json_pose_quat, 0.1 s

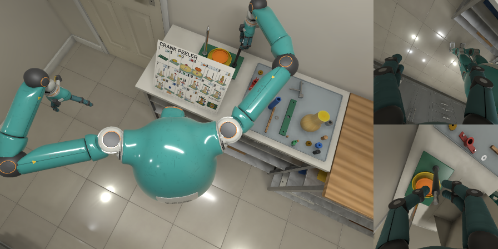R 531 -411 224, 0 2 -100, -100 -5 0, 23, tips 0 -21 145, 12 20 146, -12 20 146. L 232 430 277, 0 0 -100, 0 -100 0, 126, tips 0 75 145, 12 -74 147, -12 -74 147. Base. Camera -175 -42 1131, 30 -3 -95, -10 -100 0
{"right": {"position": [0.531, -0.411, 0.224], "rotation": [0.006, -0.723, 0.691, 0.004], "gripper": 0.023, "thumb": [0.000, -0.021, 0.145], "index": [0.012, 0.020, 0.146], "middle": [-0.012, 0.020, 0.146]}, "left": {"position": [0.232, 0.430, 0.277], "rotation": [0.000, 1.000, 0.000, -0.001], "gripper": 0.126, "thumb": [0.000, 0.075, 0.145], "index": [0.012, -0.074, 0.147], "middle": [-0.012, -0.074, 0.147]}, "base": [0.000, 0.000, 0.000]}

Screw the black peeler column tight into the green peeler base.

{"right": {"rotation": [0.008, -0.867, 0.499, 0.002]}, "left": {"position": [0.232, 0.430, 0.278]}}
